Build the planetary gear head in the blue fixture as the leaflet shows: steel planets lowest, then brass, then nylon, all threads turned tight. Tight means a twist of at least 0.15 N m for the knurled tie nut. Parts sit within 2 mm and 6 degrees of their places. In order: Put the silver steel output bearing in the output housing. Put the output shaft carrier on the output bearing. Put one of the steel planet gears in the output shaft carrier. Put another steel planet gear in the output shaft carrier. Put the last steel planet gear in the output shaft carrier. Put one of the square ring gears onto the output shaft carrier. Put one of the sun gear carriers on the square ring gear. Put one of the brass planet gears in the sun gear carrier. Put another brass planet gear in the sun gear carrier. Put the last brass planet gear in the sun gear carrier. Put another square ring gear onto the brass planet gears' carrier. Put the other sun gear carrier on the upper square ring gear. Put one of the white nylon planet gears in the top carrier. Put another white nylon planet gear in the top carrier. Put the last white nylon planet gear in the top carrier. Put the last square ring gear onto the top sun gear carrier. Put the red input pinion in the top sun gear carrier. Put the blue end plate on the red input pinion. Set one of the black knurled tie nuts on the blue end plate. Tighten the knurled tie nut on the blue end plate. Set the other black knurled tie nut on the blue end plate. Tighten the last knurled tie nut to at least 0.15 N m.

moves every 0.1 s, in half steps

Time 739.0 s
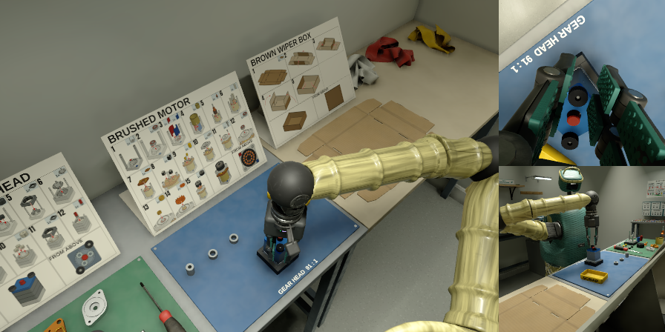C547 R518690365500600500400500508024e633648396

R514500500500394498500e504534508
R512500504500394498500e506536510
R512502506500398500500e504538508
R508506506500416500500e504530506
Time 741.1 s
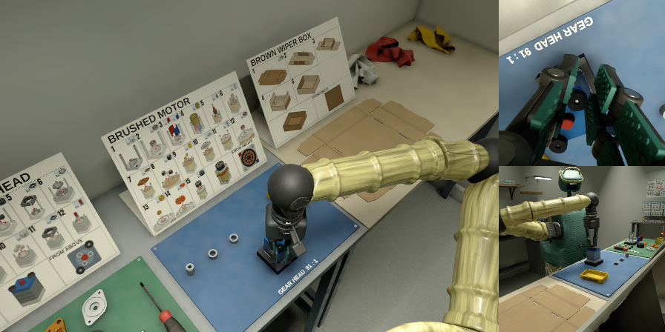C547 R518692365500600500401500510019e633650396

R486498504500606500500e494466492
R490498504500598500500e498468490
R494498504500574502500e500476490
R496498504500544500500
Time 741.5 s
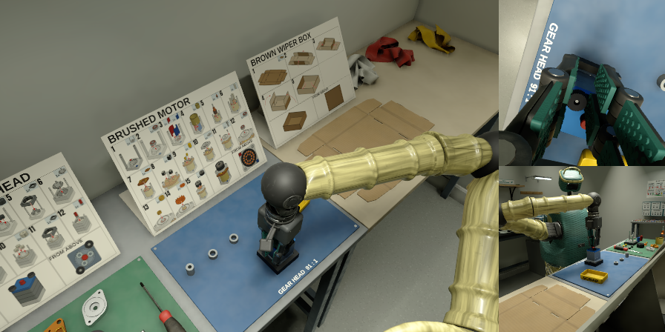C547 R515692366500600500429500570019e632644394

R500498502500520500500
hold
hold
R500498500500510500500
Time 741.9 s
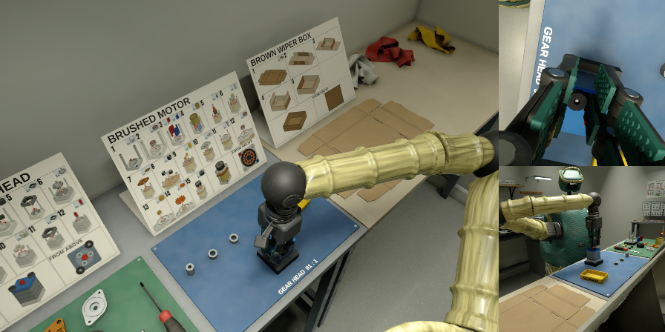C547 R515692367500600500435500576018e632643394

R500498500500520500500
R500498500500518500500
R500500500500512498500
hold
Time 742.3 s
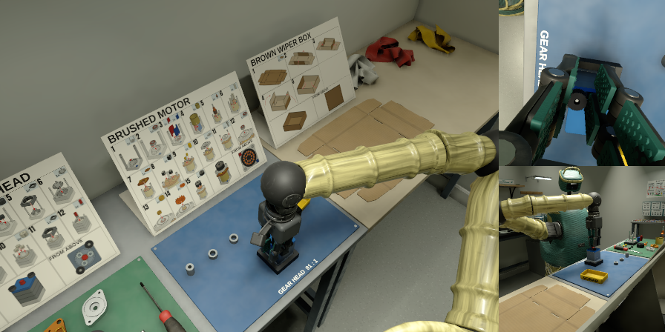C547 R515692367500600500444500583019e632641394

R500498498500502500500
hold
hold
R500500498500500500510
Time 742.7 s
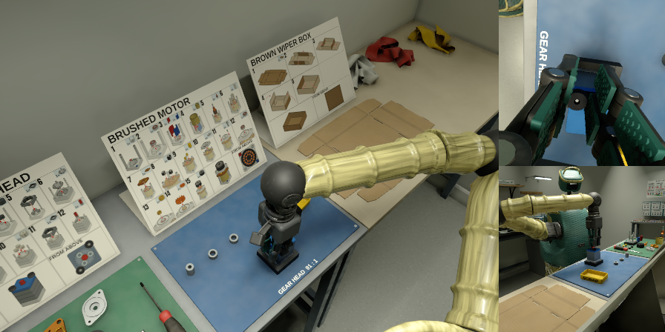C547 R515692367500600500445500584019e632641393

R500500498500500500504
hold
R500498500
hold
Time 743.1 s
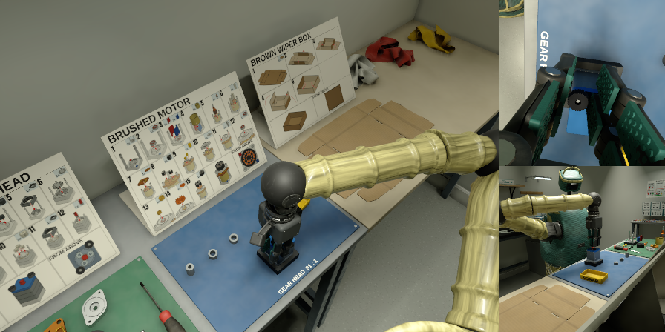C547 R515692367500600500445500584023e632641393

hold
R500488500
R500468500e498494498
R508448506500500500527
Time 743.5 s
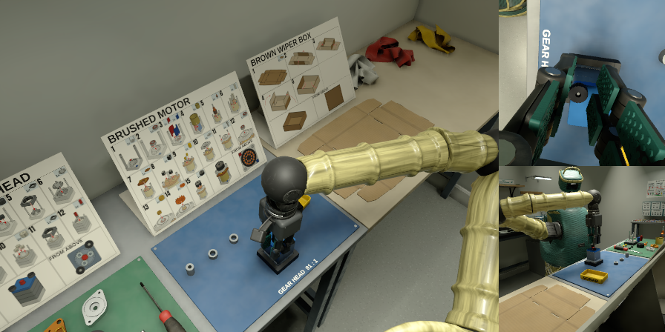C547 R515687367499600500445500584023e633641393

R522436522
R538432536
R548434544e544500478
R544446544e538508484
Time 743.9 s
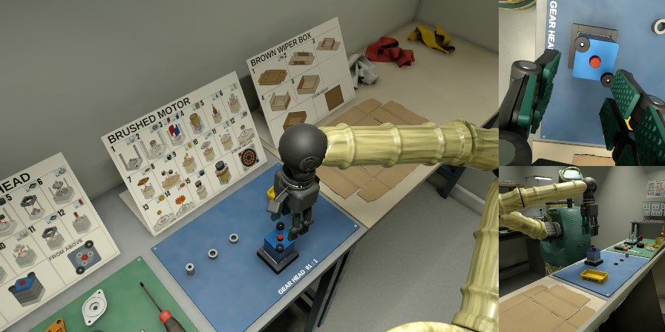C547 R524673375499600500445500584050e640639389

R534462536
R522478522
R508490508
hold
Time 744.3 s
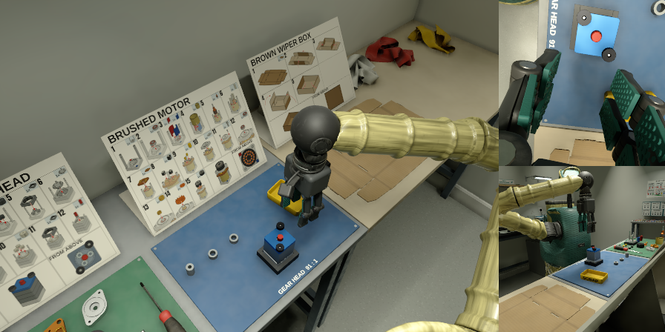C547 R528669379499600500445500584050e645639387

R498500500
hold
hold
hold
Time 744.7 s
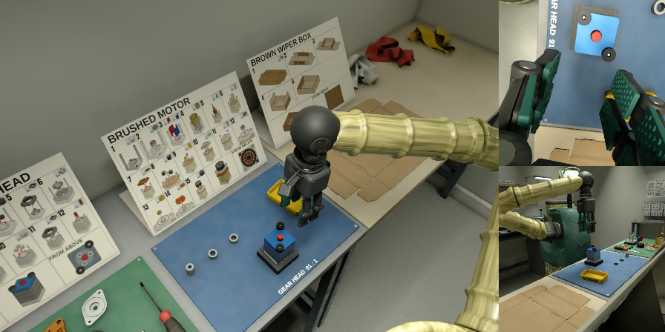C547 R528669379500600500445500584050e645639387

hold
hold
hold
hold
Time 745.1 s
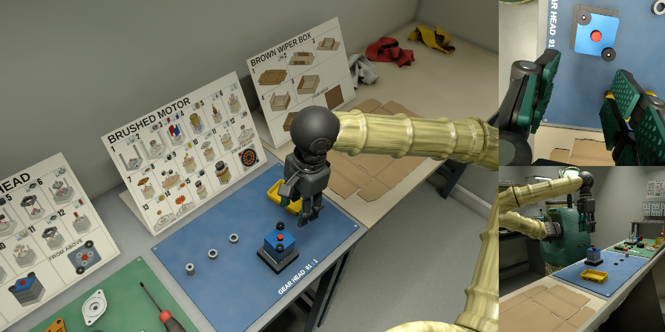C547 R528669379500600500445500584050e645639387

hold
hold
hold
hold
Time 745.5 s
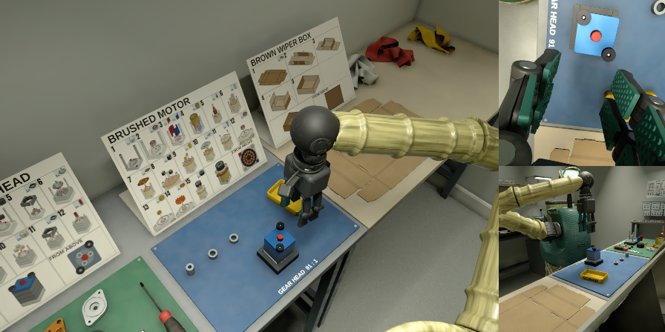C547 R528669379500600500445500584050e645639387

done
